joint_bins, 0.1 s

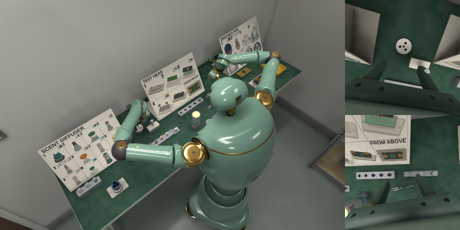R joints 119 66 -98 127 -123 96 23, 463 -262 1025, 34 7 -94, 18 -98 -1, 69. L joints 116 54 -110 109 -118 89 30, 516 267 952, 18 0 -98, 3 -100 1, 80. Torso joints 276. Base. Camera -270 566 2090, 50 -34 -79, -62 -78 -6

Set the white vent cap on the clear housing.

128 128 128 128 128 128 128 161 120 118 128 107 135 130 127 185 128 128 128 128
